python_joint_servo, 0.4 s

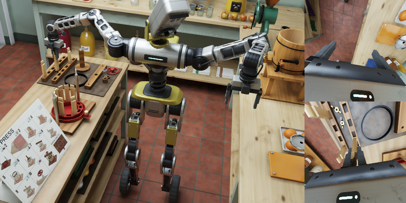R joints 78 143 -108 65 110 -71 -75, -163 -693 183, -1 -1 -100, 14 99 -1, 13. L joints -7 119 21 95 120 -98 15, 366 424 426, 0 0 -100, 0 100 0, 110. Torso joints 480. Base. Camera 1578 244 1273, -79 -13 -60, -20 98 5
right.servo_j([1.361, 2.504, -1.890, 1.131, 1.919, -1.245, -1.311])
right.gripper.move(0.013)
left.servo_j([-0.126, 2.085, 0.363, 1.656, 2.103, -1.718, 0.253])
left.gripper.move(0.110)
torso.move(0.480)
base.move(0.000, 0.000, 0.000)

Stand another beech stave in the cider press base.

right.servo_j([1.143, 2.541, -1.697, 1.428, 1.983, -1.265, -0.861])
right.gripper.move(0.000)
left.servo_j([-0.127, 2.084, 0.363, 1.656, 2.103, -1.718, 0.253])
